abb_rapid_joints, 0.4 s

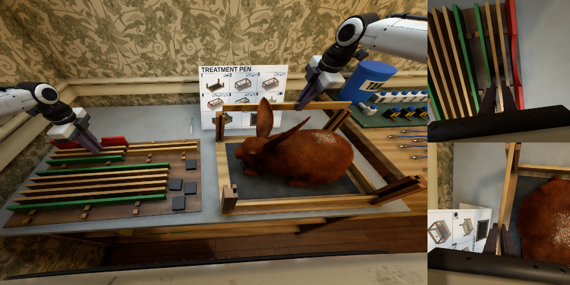R joints 107 46 -111 68 101 -77 -71, 608 -370 997, 19 1 -98, -98 0 -19, 9. L joints 91 55 -107 65 97 -75 -80, 535 464 865, 1 0 -100, 100 3 1, 15. Torso joints 376. Base. Head -3 50. Camera 147 -4 1340, 64 -3 -76, -5 -100 0
T_ROB_R: MoveAbsJ [107.4,46.3,-111.0,67.9,101.1,-76.5,-70.5], vmax, fine, tool0;
T_ROB_R: g_MoveTo 9.3;
T_ROB_L: MoveAbsJ [90.7,55.5,-106.8,64.6,97.4,-75.0,-80.3], vmax, fine, tool0;
T_ROB_L: g_MoveTo 15.3;
Set_torso [375.6];
Set_base [0.0,0.0,0.0];
Set_head [-3.0,49.9];

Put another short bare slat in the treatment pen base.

T_ROB_R: MoveAbsJ [108.1,46.5,-113.4,68.9,102.0,-74.8,-69.6], vmax, fine, tool0;
T_ROB_R: g_MoveTo 0.1;
T_ROB_L: MoveAbsJ [88.6,54.9,-106.7,63.6,97.3,-73.2,-80.7], vmax, fine, tool0;
Set_base [-0.2,0.0,0.0];
Set_head [-3.0,49.8];
